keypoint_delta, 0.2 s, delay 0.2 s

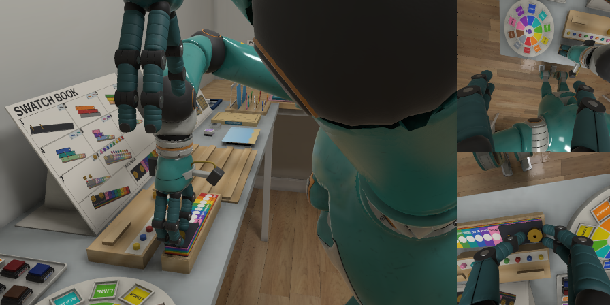R -87 358 547, 0 100 0, -29 0 -96, 27, tips 0 -22 146, 12 22 147, -12 21 147. L -71 85 384, 0 100 0, 10 0 99, 126, tips 0 75 145, 12 -74 147, -12 -74 147. Base. Camera 431, 0 36 93, 100 0 0

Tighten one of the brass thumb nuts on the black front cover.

R498501500460499489539499512t500501500i500500500m500500500 L500500500500500500500500500 B500500500
